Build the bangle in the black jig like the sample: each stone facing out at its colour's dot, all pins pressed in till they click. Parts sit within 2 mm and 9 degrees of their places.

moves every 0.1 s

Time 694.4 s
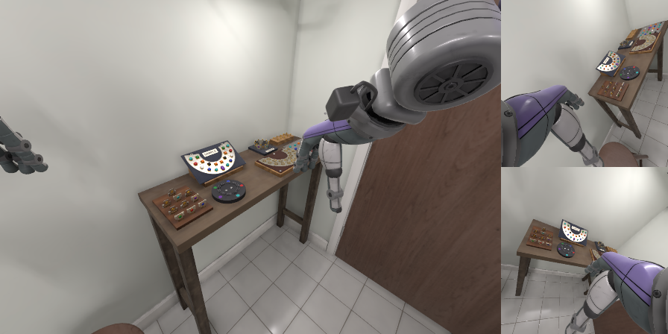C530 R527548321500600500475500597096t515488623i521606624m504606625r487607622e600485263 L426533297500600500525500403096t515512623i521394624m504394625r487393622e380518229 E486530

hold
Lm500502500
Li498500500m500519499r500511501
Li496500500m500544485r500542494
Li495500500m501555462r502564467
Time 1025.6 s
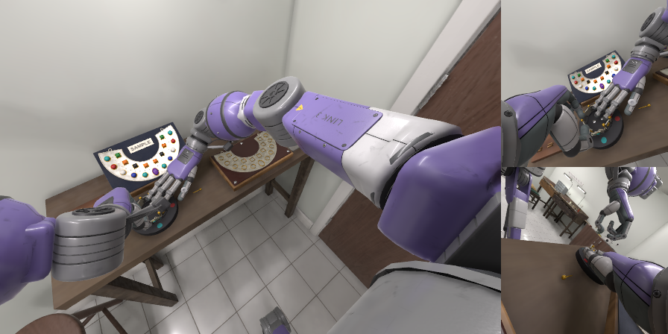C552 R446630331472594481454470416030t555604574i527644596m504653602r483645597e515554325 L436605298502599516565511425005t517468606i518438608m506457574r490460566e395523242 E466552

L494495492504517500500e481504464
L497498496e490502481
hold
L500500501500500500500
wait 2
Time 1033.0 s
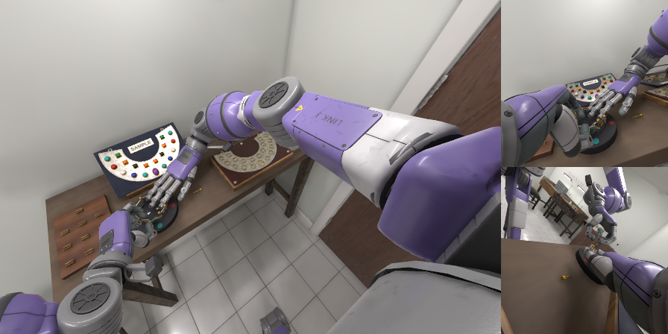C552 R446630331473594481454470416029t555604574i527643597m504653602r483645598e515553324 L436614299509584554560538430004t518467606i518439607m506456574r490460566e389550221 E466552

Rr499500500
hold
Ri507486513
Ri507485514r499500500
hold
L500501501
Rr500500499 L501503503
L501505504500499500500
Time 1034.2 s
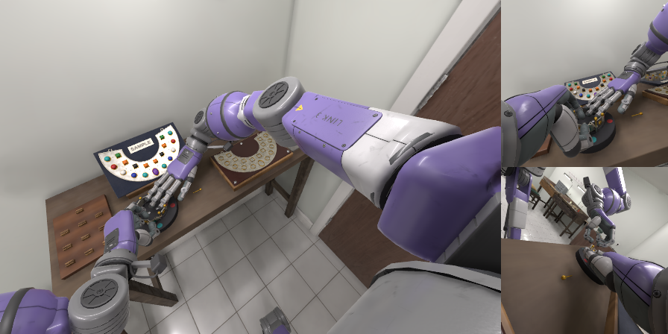C552 R446630331472594481454470416029t555604574i527643597m504653602r482646596e515553324 L437616301508584554561539431004t518467606i518439607m506456574r490460566e390552223 E466552

Rr500499501 L501505504
L501506504
Rr500501499 L500506504e502501505
Rr499500500 L500504503
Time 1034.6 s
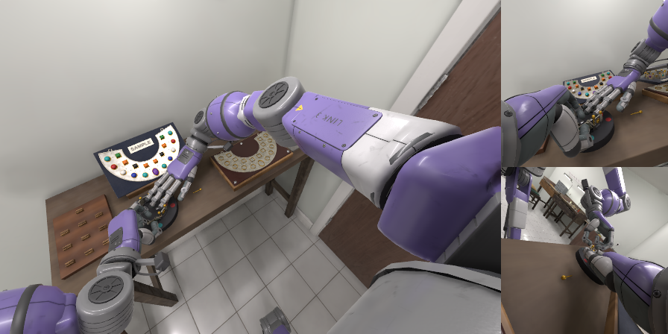C552 R446630331472594481454470416029t555604574i527643597m504653602r483646597e515553324 L437618302508584554561539431004t518467606i518439607m506456574r490460566e391553224 E466552

Rr500499500
Rr500499500
hold
Rr500501500
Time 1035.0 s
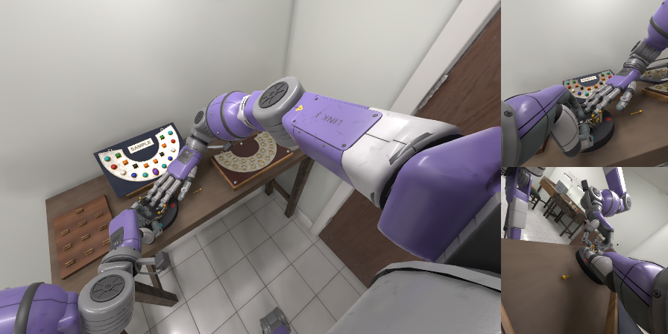C552 R446630331472594481454470416029t555604574i527643597m504653602r483645597e515553324 L437619302508584554561539431004t518467606i518439607m506456574r490460566e391553224 E466552

Rr500500501 Lt500495500i501505500
hold
Rr500499501
Li500505500
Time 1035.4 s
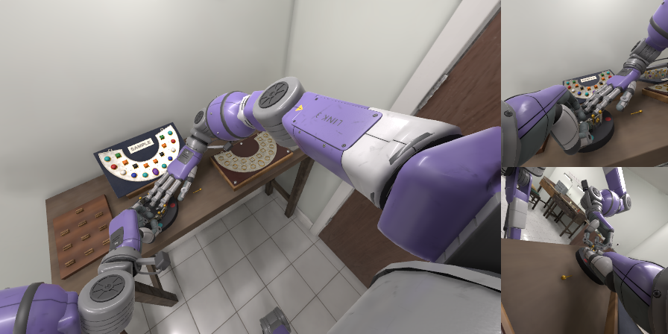C552 R446630331472594481454470416029t555604574i527643597m504653602r483645598e515553324 L437619302508584554561539431000t518462606i519444608m506456574r490460566e391553224 E466552

hold
Lt499499500i500505500
Lt500498501
Ri507485513 L501501501t500497501i500500499
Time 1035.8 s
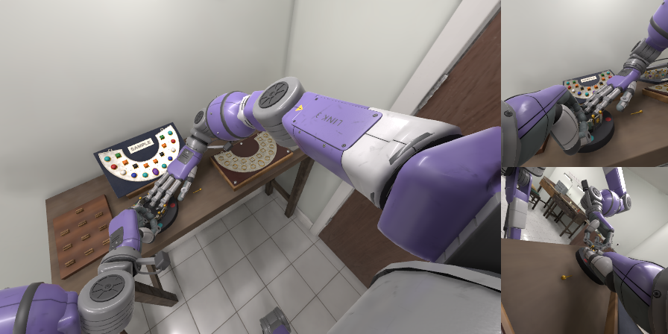C552 R446630331472594481454470416029t555604574i527643597m504653602r483645598e515553324 L437618302508584554561539431000t517461606i519447608m506456574r490460566e391553224 E466552

Lt500496500i500499499
Lt500499499i500503499
Ri507486513 Lt500497497i501507497m500500498r500500498
Lt501494495i502510495m500500497r500500497
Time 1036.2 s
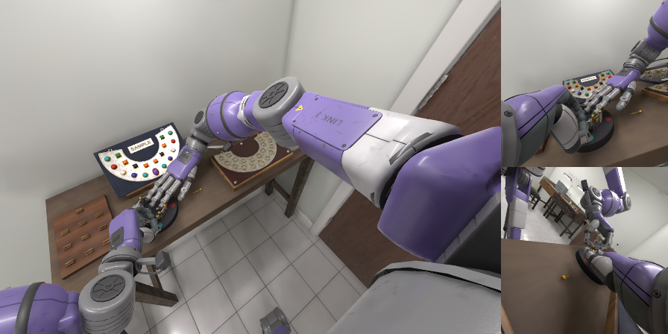C551 R446630331472594481454470416029t555604574i527643597m504653602r483645598e515553324 L437619302508584554561539431000t517460607i519447608m506456574r490460566e391553225 E466552

Lt501492494i502510494m500500497r500500497
Li502510494m500500497r500500497
Lm500500497r500500497
Lm500500497r500500497
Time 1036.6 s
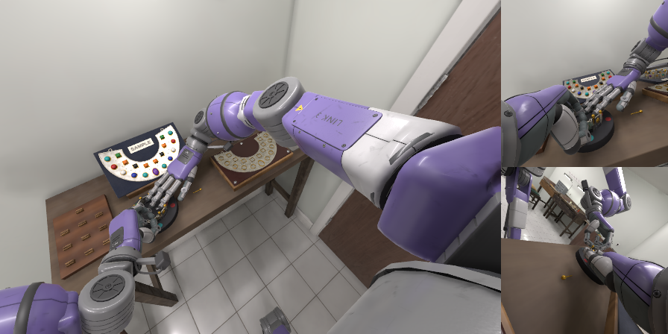C552 R446630331472594481454470416030t555604574i527644597m504653602r483645597e515553324 L437619302508584554561538431000t518460606i520447608m506456570r490460562e391553225 E466552

Lt501492495m500500497
Lt500496498i500505498m500500499
Lt500501500i500500501m500500502r500500502
Li500499500r500500502
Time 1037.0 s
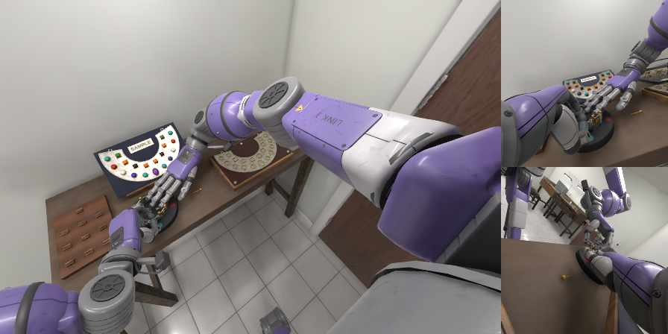C552 R446630331472594481454470416030t555604574i527644597m504653602r483645597e515553324 L437619302509584554561538431000t518460606i519447609m506456568r490460561e391553225 E466552

Lt500502500i500498500
Lt500503500i500497500
Lt500504500i500496500
Lt500506500i499492499m500500502r500500502
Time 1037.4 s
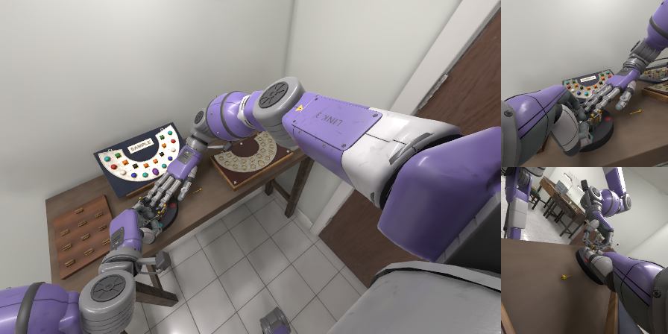C552 R446630331472594481454470416030t555604574i527644596m504653602r483645597e515553324 L437619302509584554561538431000t518464606i520443608m506456570r490460562e391553225 E466552

Lt500504500i499494499m500500503r500500503
Lm500500503r500500503
Lm500500503r500500502
Ri507485514 Li499500500
Lr500500501
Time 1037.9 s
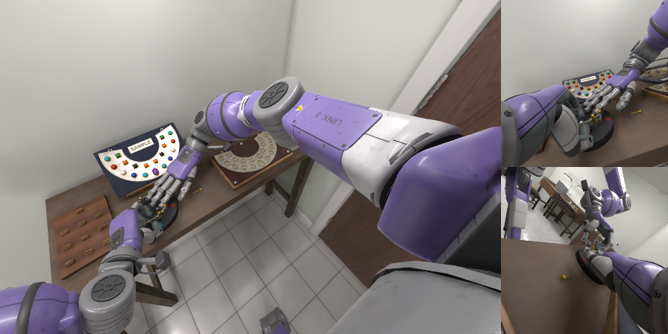C552 R446630331472594481454470416030t555604574i527644596m504653602r483645597e515553324 L437619302508584554561539431005t518467606i518438608m506456574r490460565e391553225 E466552

L500496498
L499489494
L499482494493499501500
L500477497484498503500e496472512
